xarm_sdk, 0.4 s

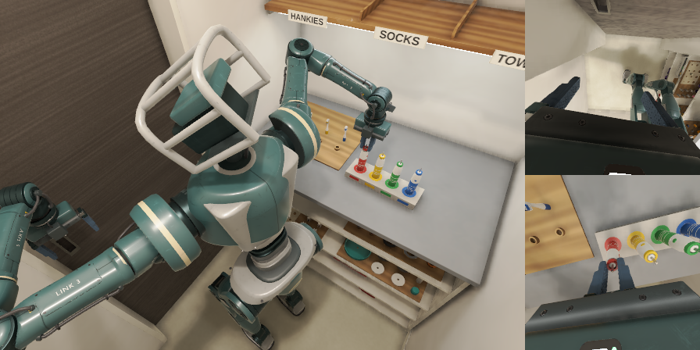R -40 -527 160, 1 0 -100, -99 -11 -1, 19. L 311 402 251, 0 0 -100, 0 -100 0, 110. Base. Camera -375 241 943, 51 -40 -76, -69 -72 -9
right.set_servo_cartesian([-40.2, -527.1, 159.9, -179.4, 0.0, -83.9])
right.set_gripper_position(144)
left.set_servo_cartesian([311.4, 402.0, 250.6, 180.0, -0.1, 0.1])
left.set_gripper_position(850)
base.move(0.0, 0.0, 0.0)

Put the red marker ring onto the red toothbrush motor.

right.set_servo_cartesian([-40.5, -526.6, 155.2, -179.4, 0.0, -83.9])
right.set_gripper_position(97)
left.set_servo_cartesian([311.4, 402.1, 250.7, 180.0, -0.1, 0.1])
base.move(-0.1, 0.1, 0.0)
